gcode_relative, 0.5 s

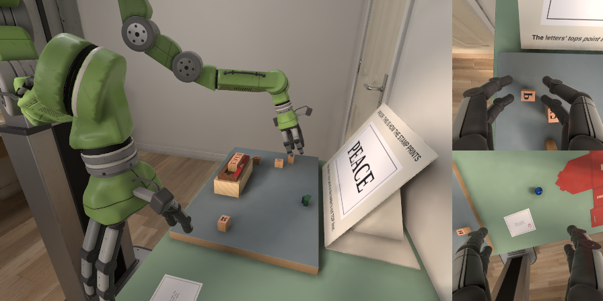R 417 -330 924, 9 5 -99, -27 -96 -7, 126, tips 18 -74 147, 18 74 147, -18 74 147, -18 -74 147. L 600 342 840, 37 0 -93, -1 -100 0, 48, tips 19 32 147, 18 -32 147, -18 -32 147, -18 32 146. Base. Camera 620 -554 1212, -29 87 -40, 95 31 -1

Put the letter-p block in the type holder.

T2 G91 G1 X-0.8 Y-0.9 Z-23.9 A0.0 B0.0 C0.0 S28.9
T2 M100 (thumb) 0.0 -6.5 -1.0
T2 M100 (index) 0.0 7.6 -1.0
T2 M100 (middle) 0.0 6.6 -1.0
T2 M100 (ring) 0.0 -6.6 -1.0
